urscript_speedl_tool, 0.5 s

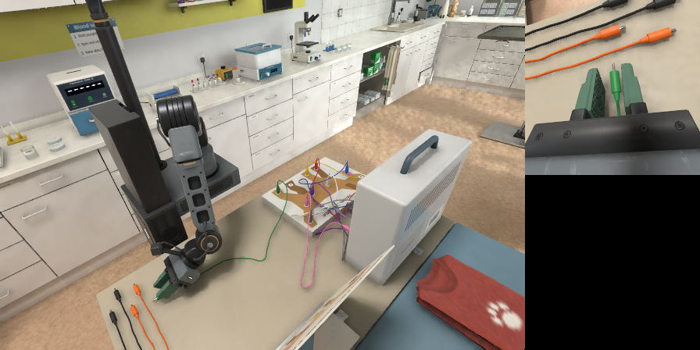R -333 666 418, -71 53 -46, -54 1 84, 23. Base. Camera 699, -5 58 81, 100 8 0

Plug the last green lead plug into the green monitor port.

speedl(in_tool([-0.017, 0.000, 0.011, 0.00, 0.00, 0.00]), a=5)
rq_move(254)
set_base([0.000, 0.000, 0.000])
